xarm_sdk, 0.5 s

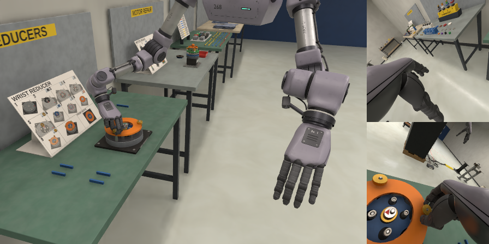R 424 -356 95, 0 0 -100, 18 98 0, 24, tips 15 27 125, 22 66 126, 5 66 125, -11 40 66, -27 38 60. L 593 425 300, 0 0 -100, -100 0 0, 96, tips 15 12 123, 26 -105 124, 5 -106 125, -16 -106 122, -40 -102 103. Base. Camera 1125 490 692, -73 -50 -46, -57 82 3
right.set_servo_cartesian([424.1, -355.6, 95.0, 180.0, 0.1, 169.5])
right.set_gripper_position(215)
right.move_thumb(14.7, 26.8, 124.5)
right.move_index(22.2, 66.1, 125.8)
right.move_middle(5.0, 66.1, 125.4)
right.move_ring(-11.3, 40.4, 65.8)
right.move_little(-27.1, 37.8, 59.5)
left.set_servo_cartesian([592.7, 424.7, 299.9, -180.0, 0.0, -90.0])
left.set_gripper_position(850)
left.move_thumb(15.1, 12.0, 123.1)
left.move_index(25.9, -105.4, 124.4)
left.move_middle(5.0, -106.2, 125.3)
left.move_ring(-16.1, -106.3, 121.7)
left.move_little(-39.7, -102.0, 103.2)
base.move(0.0, 0.0, 0.0)

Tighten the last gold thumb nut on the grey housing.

right.set_servo_cartesian([423.7, -354.2, 94.3, 180.0, -0.1, 139.6])
right.set_gripper_position(52)
right.move_thumb(15.7, 36.3, 122.4)
right.move_index(21.9, 58.4, 124.3)
right.move_middle(5.0, 61.0, 124.0)
right.move_ring(-11.3, 40.4, 63.8)
right.move_little(-27.1, 37.8, 57.5)
left.set_servo_cartesian([592.6, 424.7, 299.9, -180.0, 0.0, -90.0])
base.move(0.0, 0.1, 0.0)
